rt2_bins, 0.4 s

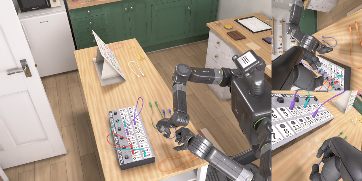R 527 -23 56, 6 3 -100, 50 -87 0, 8, tips 17 31 107, 18 63 107, 6 43 75, -10 40 66, -21 39 60. L 506 230 272, 56 -32 -76, 50 87 0, 24, tips 15 -27 124, 24 -66 125, 6 -66 125, -10 -41 66, -22 -39 60. Base. Camera 701 976 1213, -3 -78 -63, -99 9 -6

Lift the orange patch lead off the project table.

0 128 128 128 128 128 128 233 128 128 128 128 128 128 128 128 128 128 128 128 128 128 128 128 128 128 128 128 128 191 128 128 128 128 128 128 128 128 128 128 128 128 128 128 128 129 213 110
